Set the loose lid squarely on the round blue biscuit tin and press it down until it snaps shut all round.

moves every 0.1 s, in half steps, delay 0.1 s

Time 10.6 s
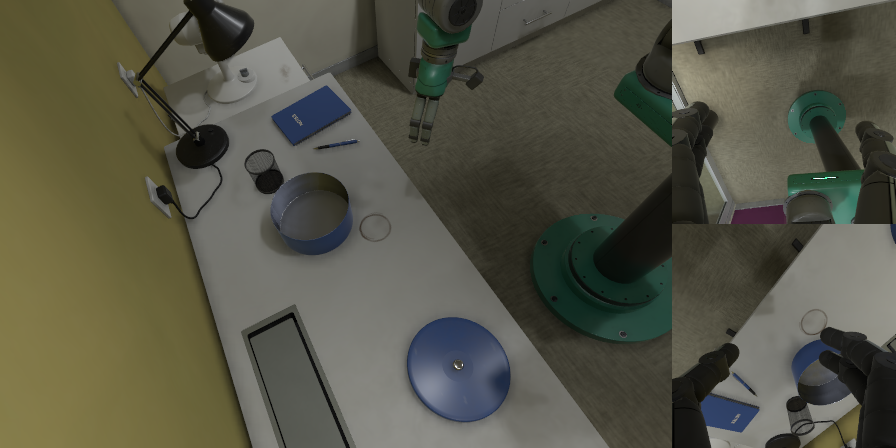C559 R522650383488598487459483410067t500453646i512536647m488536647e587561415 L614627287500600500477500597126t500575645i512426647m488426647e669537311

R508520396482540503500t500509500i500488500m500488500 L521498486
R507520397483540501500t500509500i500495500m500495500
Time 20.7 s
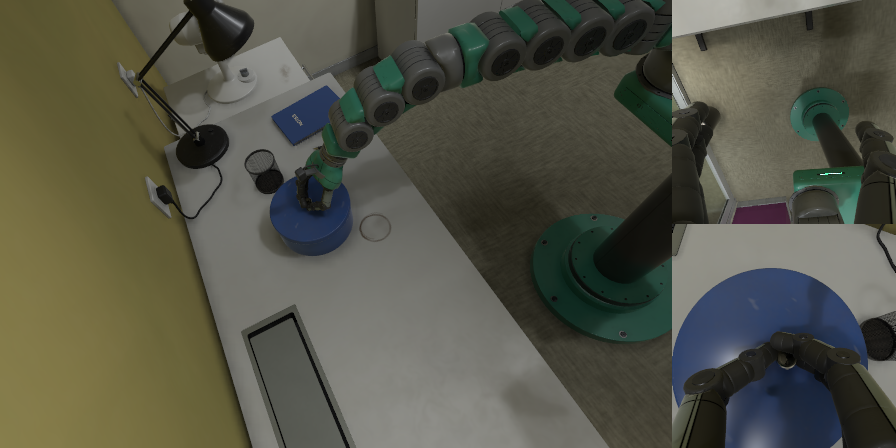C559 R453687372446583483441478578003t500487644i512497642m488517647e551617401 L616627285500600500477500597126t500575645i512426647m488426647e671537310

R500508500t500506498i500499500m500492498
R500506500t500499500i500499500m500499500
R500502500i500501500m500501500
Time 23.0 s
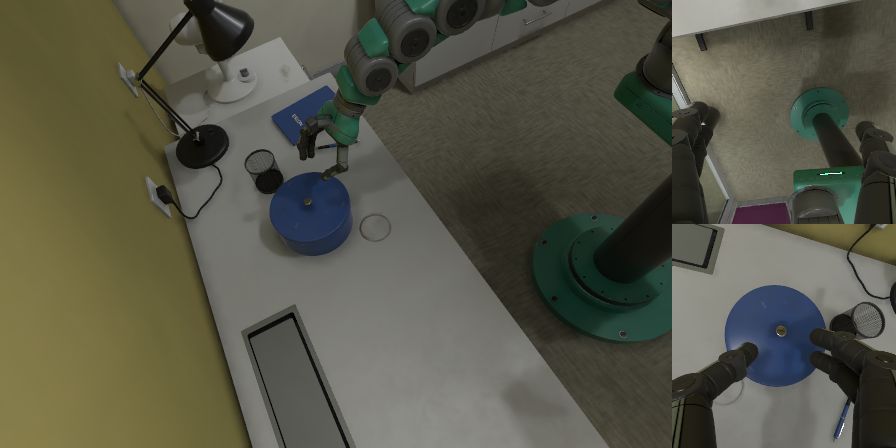C559 R465656376447583483441478578046t500468645i512531647m488531647e562588406 L616627285500600500477500597126t500575645i512426647m488426647e671537310

hold
hold
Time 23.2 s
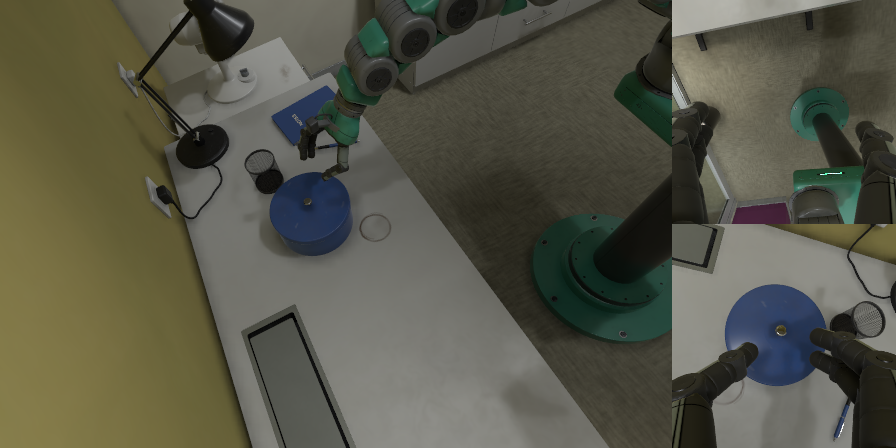C559 R465657376447583483441478578046t500468645i512531647m488531647e562588406 L616627285500600500477500597126t500575645i512426647m488426647e671537310

hold
hold
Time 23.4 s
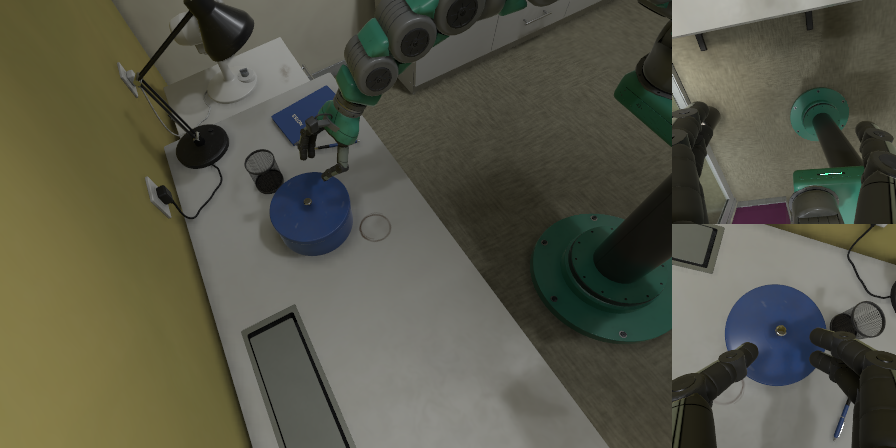C559 R465657376447583483441478578046t500468645i512531647m488531647e562588406 L616627285500600500477500597126t500575645i512426647m488426647e671537310

hold
hold
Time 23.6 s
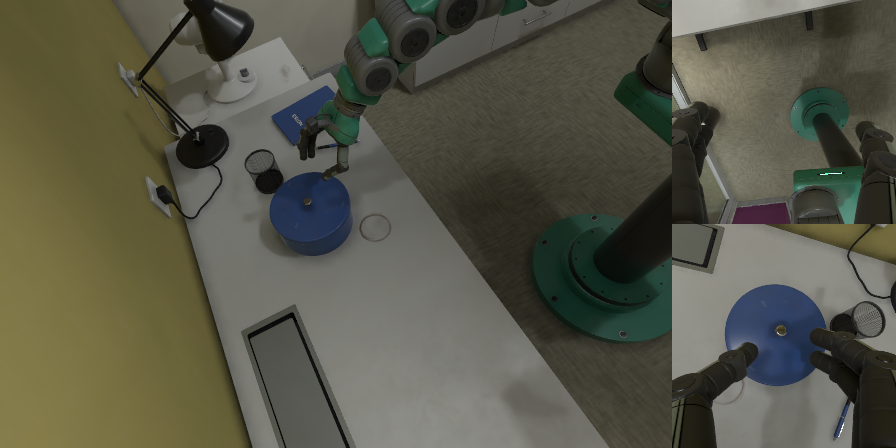C559 R465657376447583483441478578046t500468645i512531647m488531647e562588406 L616627285500600500477500597126t500575645i512426647m488426647e671537310

hold
hold
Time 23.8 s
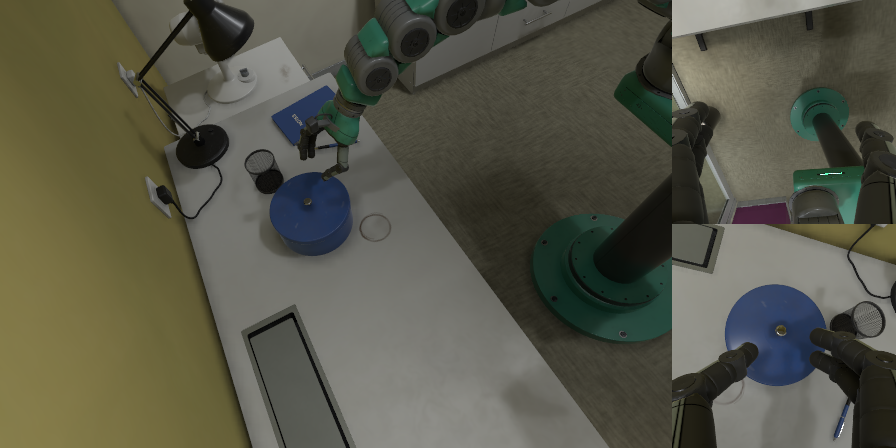C559 R465657376447583483441478578046t500468645i512531647m488531647e562588406 L616627285500600500477500597126t500575645i512426647m488426647e671537310

done
